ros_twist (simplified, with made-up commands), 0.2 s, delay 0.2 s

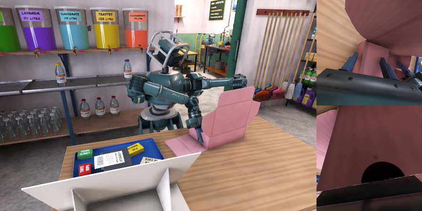R 506 36 879, 61 6 -79, -10 100 0, 2. L 472 268 941, 50 -25 -83, 12 -92 36, 63. Base. Camera 1210 -424 1429, -87 27 -40, 30 95 0

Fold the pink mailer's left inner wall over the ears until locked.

right_twist: {linear: {x: 0.000, y: 0.000, z: 0.000}, angular: {x: 0.00, y: 0.00, z: 0.00}}
right_gripper: {position: 0.000}
left_twist: {linear: {x: 0.013, y: -0.004, z: -0.047}, angular: {x: 0.68, y: 0.11, z: 0.04}}
left_gripper: {position: 0.064}
cmd_vel: {linear: {x: 0.000, y: 0.000}, angular: {z: 0.00}}
